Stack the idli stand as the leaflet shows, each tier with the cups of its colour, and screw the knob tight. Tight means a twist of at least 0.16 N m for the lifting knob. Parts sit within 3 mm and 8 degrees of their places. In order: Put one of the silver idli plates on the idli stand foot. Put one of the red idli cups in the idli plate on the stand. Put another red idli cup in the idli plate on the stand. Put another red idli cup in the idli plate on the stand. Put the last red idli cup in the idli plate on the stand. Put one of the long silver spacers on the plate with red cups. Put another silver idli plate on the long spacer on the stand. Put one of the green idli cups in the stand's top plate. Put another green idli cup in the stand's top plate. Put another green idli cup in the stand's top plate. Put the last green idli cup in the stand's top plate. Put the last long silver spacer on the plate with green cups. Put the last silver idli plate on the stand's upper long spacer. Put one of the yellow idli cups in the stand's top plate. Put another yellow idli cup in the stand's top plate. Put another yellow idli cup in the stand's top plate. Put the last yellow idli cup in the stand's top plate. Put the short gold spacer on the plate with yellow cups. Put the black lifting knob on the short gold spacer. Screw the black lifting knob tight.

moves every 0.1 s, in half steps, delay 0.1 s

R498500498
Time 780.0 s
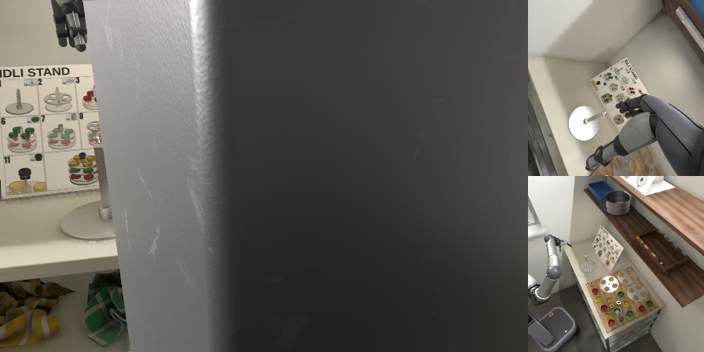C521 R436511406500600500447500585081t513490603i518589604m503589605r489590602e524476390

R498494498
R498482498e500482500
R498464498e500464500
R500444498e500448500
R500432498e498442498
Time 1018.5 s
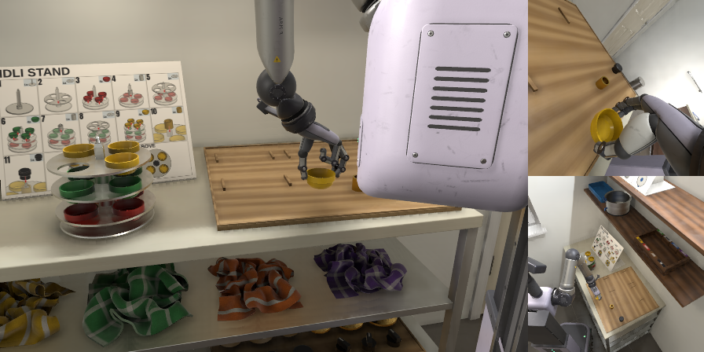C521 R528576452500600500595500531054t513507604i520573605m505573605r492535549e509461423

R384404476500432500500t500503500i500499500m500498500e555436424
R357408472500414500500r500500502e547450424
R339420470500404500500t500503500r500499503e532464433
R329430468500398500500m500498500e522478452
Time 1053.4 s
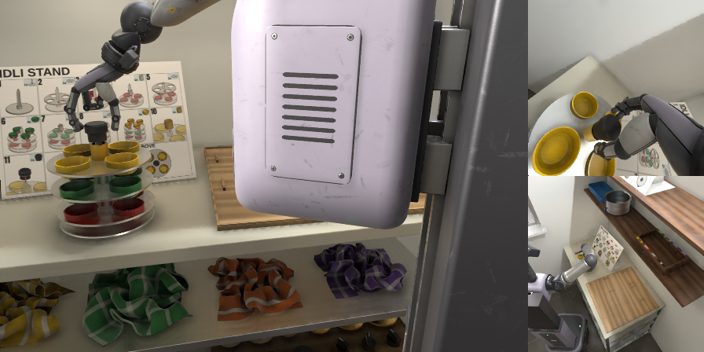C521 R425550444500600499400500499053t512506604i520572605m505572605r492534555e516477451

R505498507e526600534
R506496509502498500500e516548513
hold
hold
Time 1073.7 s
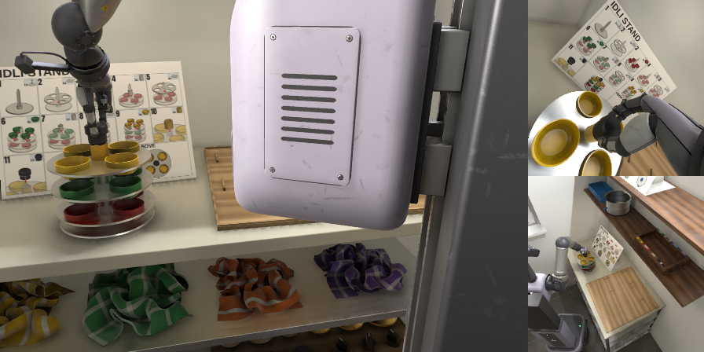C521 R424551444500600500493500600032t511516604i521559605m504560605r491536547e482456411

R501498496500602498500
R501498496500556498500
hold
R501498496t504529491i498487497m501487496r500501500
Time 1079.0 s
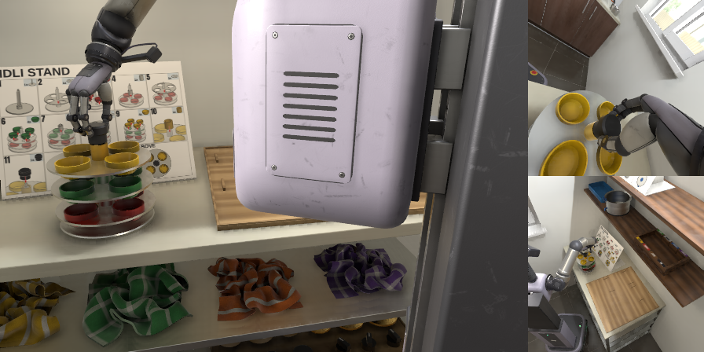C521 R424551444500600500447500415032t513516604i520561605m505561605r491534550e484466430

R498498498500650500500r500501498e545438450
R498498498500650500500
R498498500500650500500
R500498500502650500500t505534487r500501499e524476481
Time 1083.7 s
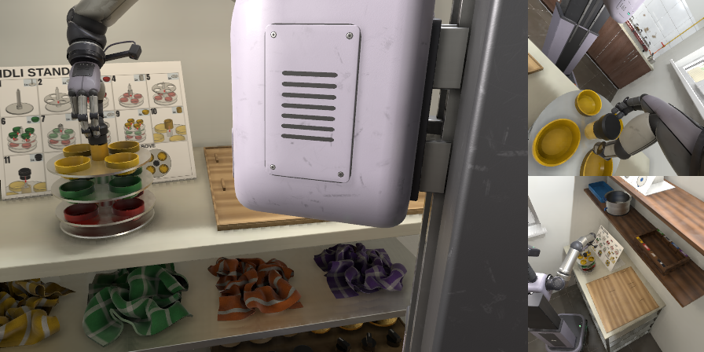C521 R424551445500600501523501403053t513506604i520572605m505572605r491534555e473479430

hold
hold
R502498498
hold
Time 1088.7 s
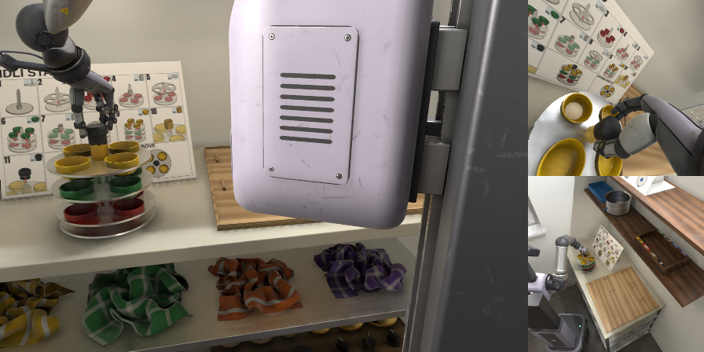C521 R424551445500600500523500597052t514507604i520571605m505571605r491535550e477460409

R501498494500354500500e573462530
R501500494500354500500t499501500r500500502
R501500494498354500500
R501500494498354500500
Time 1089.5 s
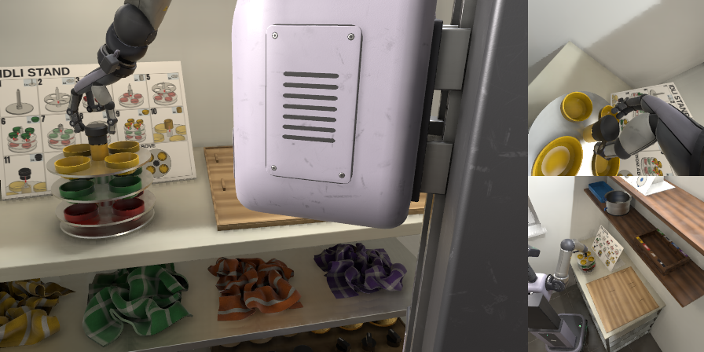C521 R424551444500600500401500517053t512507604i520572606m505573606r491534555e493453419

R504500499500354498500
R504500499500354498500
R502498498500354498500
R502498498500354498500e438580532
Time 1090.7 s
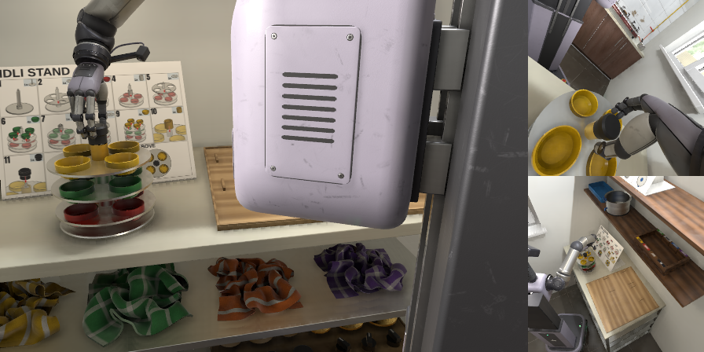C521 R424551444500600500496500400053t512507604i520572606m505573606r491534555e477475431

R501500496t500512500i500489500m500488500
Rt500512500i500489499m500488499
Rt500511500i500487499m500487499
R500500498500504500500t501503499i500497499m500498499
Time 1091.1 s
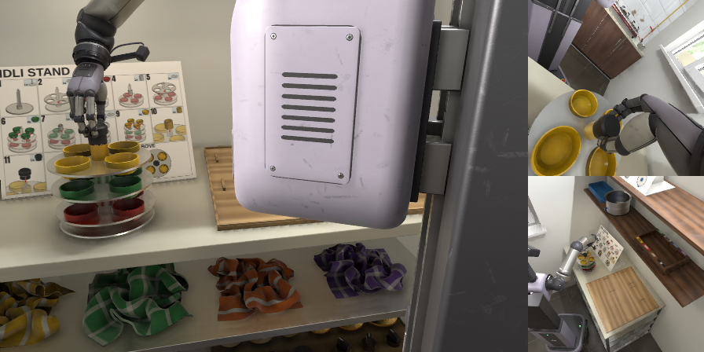C521 R424551444500600500495500400034t512515605i520563605m505562606r491534555e477475431

R500500498500510500500t502517496i499492498m500493497r500500499
R502500500500536500500t503530490i498486496m500487494r500500497
R500498498500578500500t504534487i497483495m500484493e536454493
R500498498500618500500t504534487i497481495m500482494r500500498
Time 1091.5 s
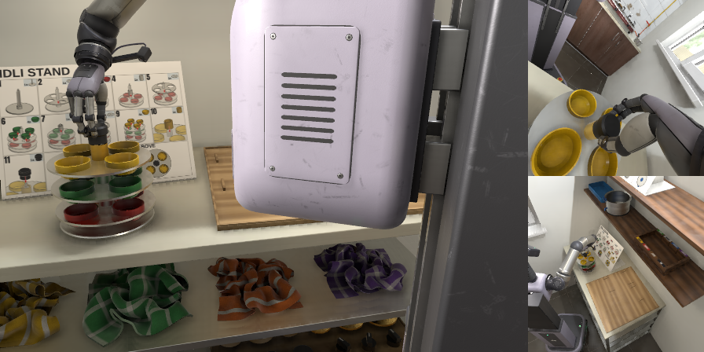C521 R424552444500600500485500401032t512517604i521562605m505561605r491534553e478474431

R501498496500644500500r500500498
R501498496500654500500m499483494r500500498e559422461
R501498496500656500500r500500498
R500498498500656500500
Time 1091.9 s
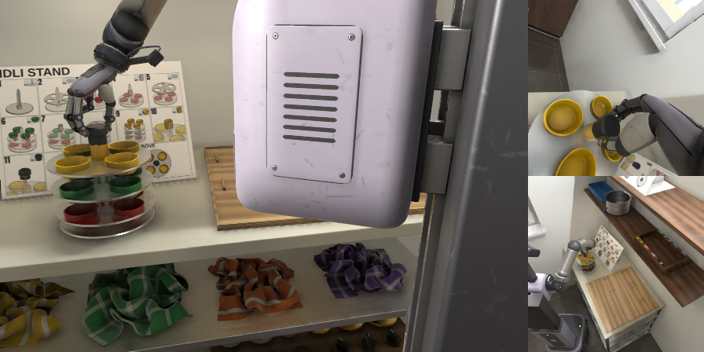C521 R424551444500600500421500439031t511516604i520560605m505559605r491534551e487463428

R500498498500656500500t505535487i498483495r500501498
R500498498500656500500
R500500498500656500500e519482488
R500498498500656500500t506536486m500485494r500501498
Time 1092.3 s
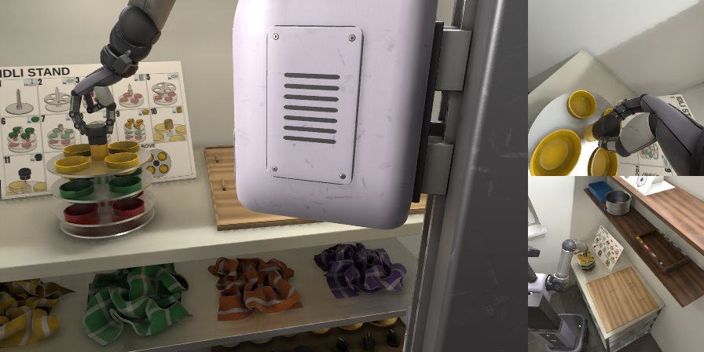C521 R424551444500600500402500522031t511516604i520560605m504559605r491535549e493454421

R500498498500656500500
R498498498500656500500
R497498495500656500500
R497500493500632500500
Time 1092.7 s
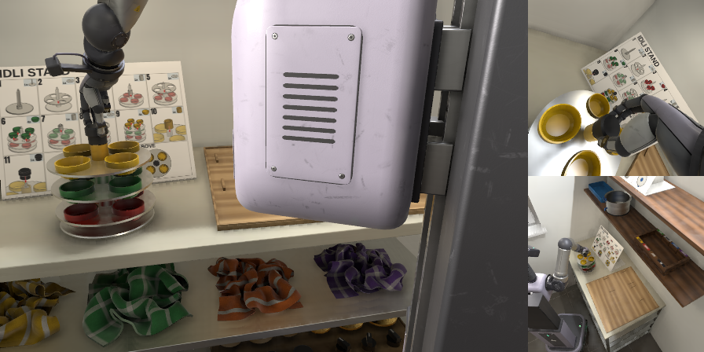C521 R425551445500600500454500589031t512516604i520560605m504559605r491536547e489453415

R497500493500588500500
hold
hold
hold
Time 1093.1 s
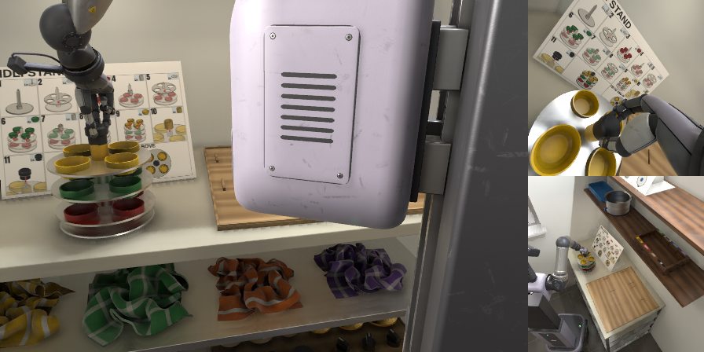C521 R425552444500600500501500600031t510517604i520560605m504560605r491536547e481457411

hold
Rt509535487r500501500
hold
hold
R498498498500516500500
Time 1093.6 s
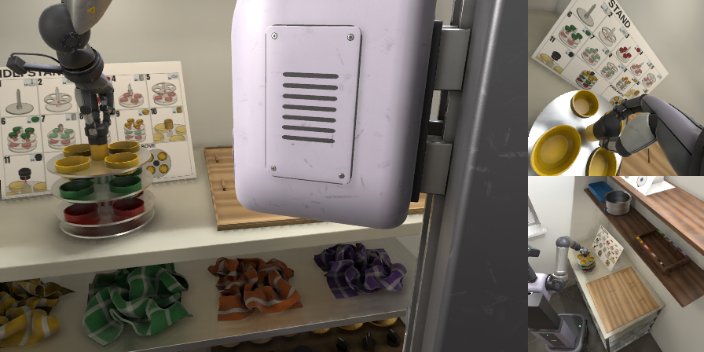C521 R425552444500600500501500600031t510517604i520560605m504560605r491537547e480457411

R498498498500530500500
R498498498500530500500
Rt510535486i497482495
hold
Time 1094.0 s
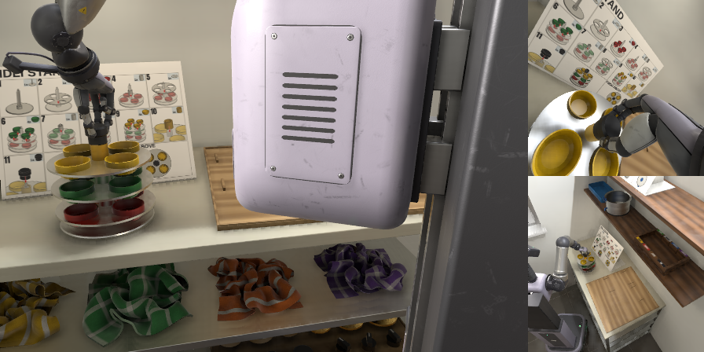C521 R425552444500600500513500599031t509517604i520560605m504560605r491537547e479459411

hold
hold
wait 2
R498498498500516500500
R498498498500530500500
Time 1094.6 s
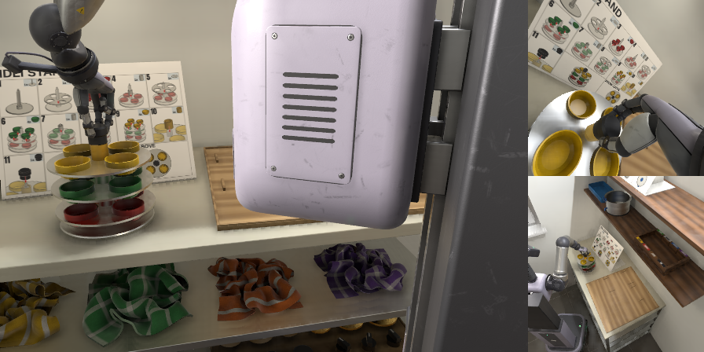C521 R425552444500600500515500599031t510517604i520561605m504560605r491537547e479459411

R498500498500530500500
hold
Rt512535486m500483493
hold
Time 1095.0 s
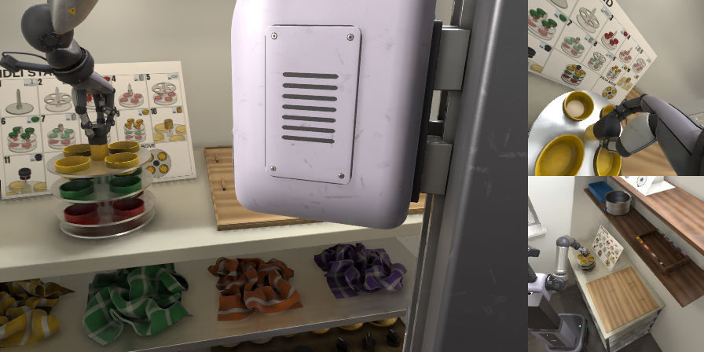C521 R425552444500600500527500596031t509517604i520561605m504561605r491537547e477460411

R498498498
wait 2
Rt507519496i499490498m500491498
R498496498t499500500i500499500m500499500
Rt500499500i500501500m500501500
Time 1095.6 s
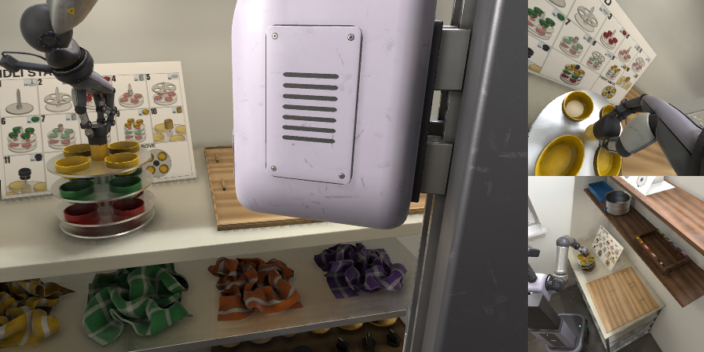C521 R425551444500600500528500596032t510516604i520561606m504561606r491537547e477461411

R498498498500498500500t501498500i499503500m500502500
R500498498500478500500t501497500i499504500m500503500e509490496
R501498496500458500500t502492499i500508499m500507499r500499502
R503498496500460500500t502490500i500509500m501512499r500499504
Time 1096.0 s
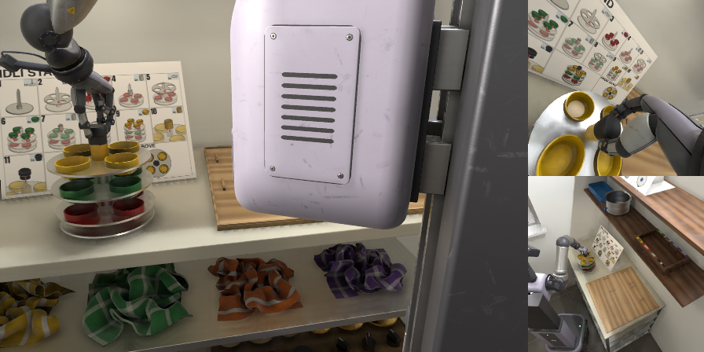C521 R424551444500600500523500597040t510513604i520565606m504564606r491537547e477460411

R503498496t502494500i500506500m501507500r500499504
R502498498500490500500t502498500r500499505
Rt501501500m500499500r500499504
Rr500499504
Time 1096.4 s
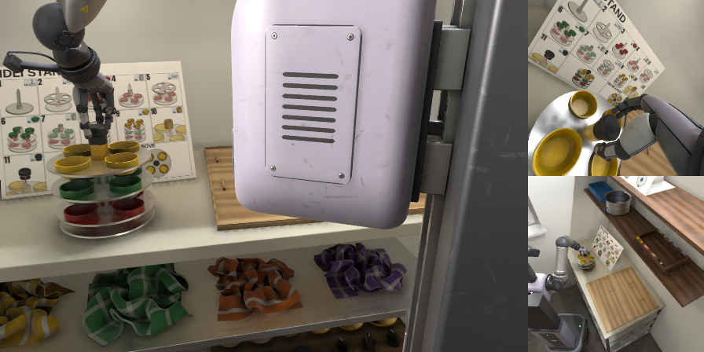C521 R424551444500600500508500600055t512506604i520572605m505573606r491535553e479458410

hold
Rt500509500i500492500m500492500
R500500498t500513500i500489500m500488500
Rt500512500i500488500m500488500
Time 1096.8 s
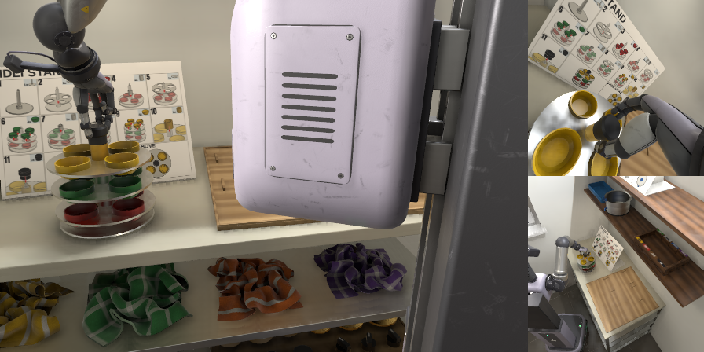C521 R424551444500600500508500600045t512511604i520568606m505568605r491534555e480458411

Rt500510500i500487500m500488500
R500500498t501504499i500497499m500497499
Rt502518495i499492497m500492496r500500498
R501500496500504500500t503532490i498486496m500487494
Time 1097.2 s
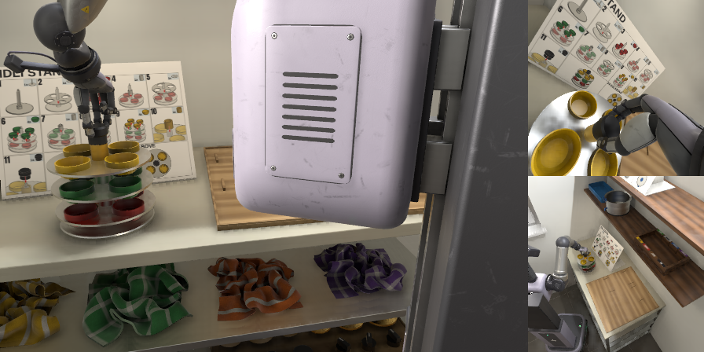C521 R425551444500600500508500600034t512515605i520561606m505561606r491534555e480458411

R501500496500512500500t504534488i498484496m500485494r500500497
R500498498500526500500t504535487i498481495m499483494
R500498498500546500500r500500498
R500498498500550500500r500500498
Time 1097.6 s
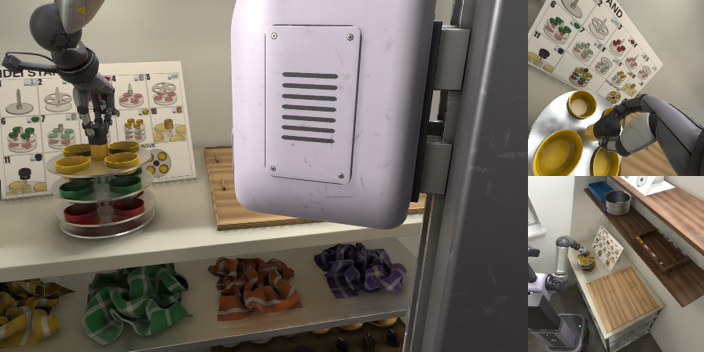C521 R424552444500600500516500599032t510517604i521561605m505561605r491534552e479459411

Rt508534487m500482493r500500498
hold
Rt513534487r500501498
hold
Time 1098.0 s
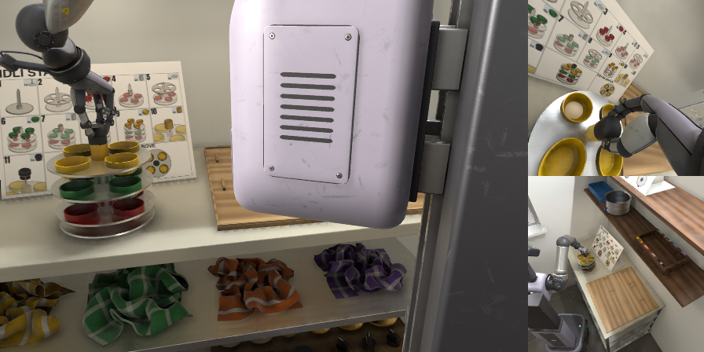C521 R424552444500600500534500594031t506517604i522559605m507561605r491534550e476461411

Rt514535487r500501498
hold
Rt515535486r500501498
hold
Rt516535486
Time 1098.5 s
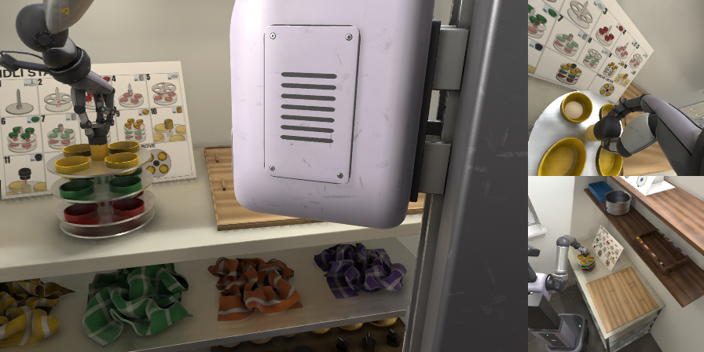C521 R424552444500600500534500594031t507517604i522559605m507561605r491536548e476461411

hold
hold
Rt511527491i497486496m498486495
Rt503510499i498495499m499495499
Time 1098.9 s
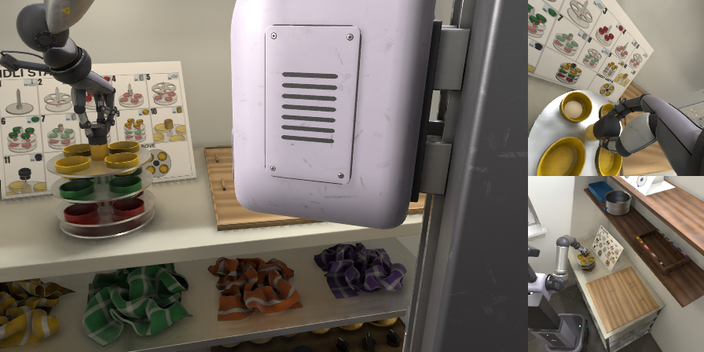C521 R425551444500600500534500594031t510517604i522560605m507561605r491536547e476461411

R500496498t499499500i500501500m500501500
R500490498t500498500i500502500m501502500
R501460496t500497500i500503500m501503500
R504426493502502500500t501497500i500504500m500504500e529470488
R523406476t502490500i499510500m499511500r500499504e550452478
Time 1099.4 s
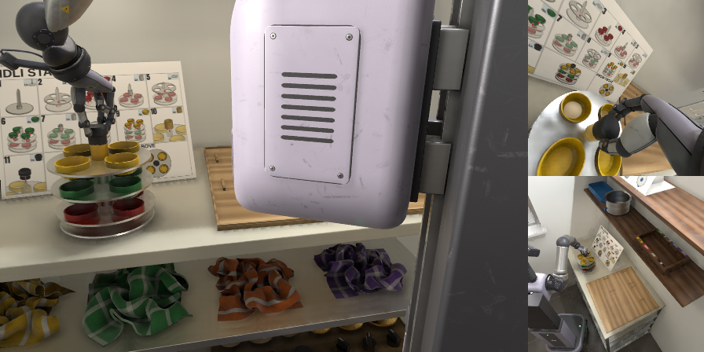C521 R424550444500600500535500594037t509514604i522563606m507564605r491536547e476461411

R547404453t503484500i499517500m499518500e568440467
R569410433m499513500r500499504e583436462
R580416423i499508499r500499504e592438460
R580426423t501498500r500499504e590446460
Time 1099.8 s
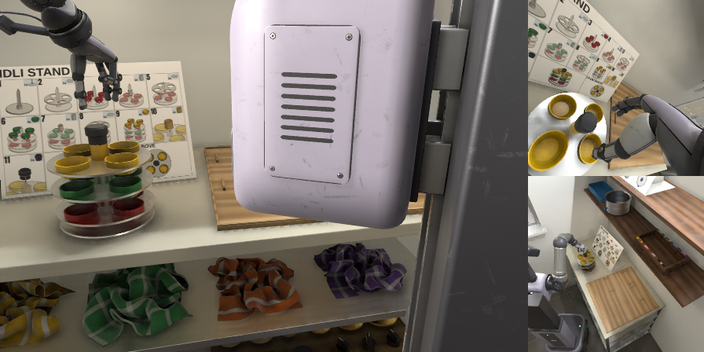C521 R430536439499600500535500594067t511500605i521579606m506580606r491535551e486452406

R572436431r500499503e583458466
R549456453i499500500r500500502e556474477
R526476473498500498500e531488488
hold
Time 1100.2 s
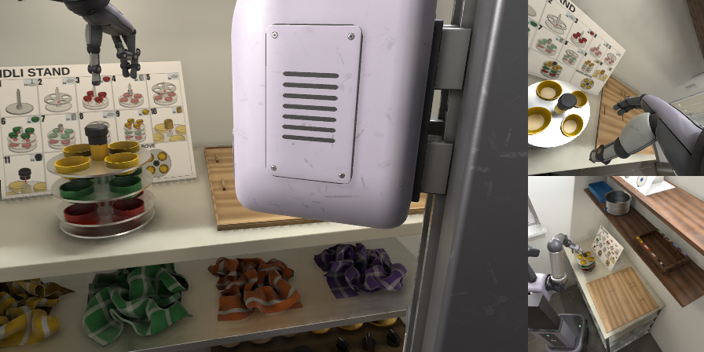C521 R441525428499600501535500594071t512497605i520581605m506581606r491534555e500444400

hold
hold
hold
hold
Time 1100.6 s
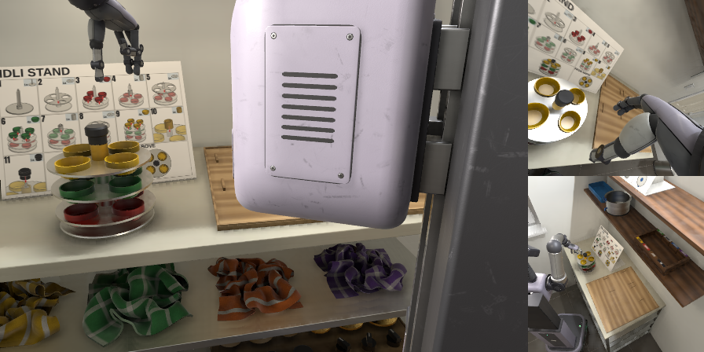C521 R443524427500600500535500594071t512498605i520581605m506581606r491534555e501444400

hold
hold
hold
hold
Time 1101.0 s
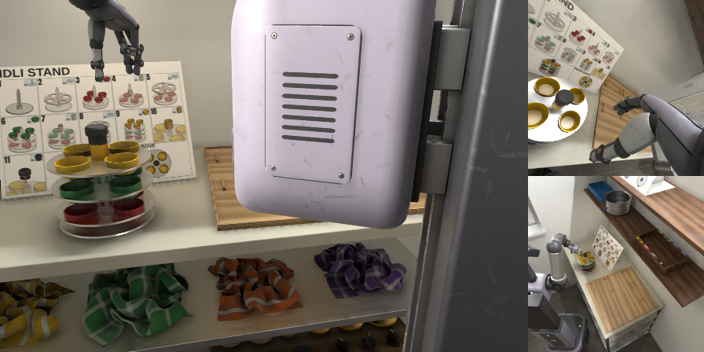C521 R443524427500600500535500594071t512498605i520581605m506581606r491534555e501444400

hold
hold
hold
hold
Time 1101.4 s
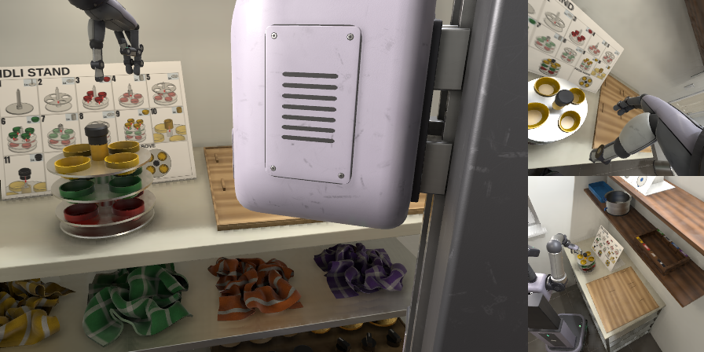C521 R443524427500600500535500594071t512498605i520581605m506581606r491534555e501444400

done
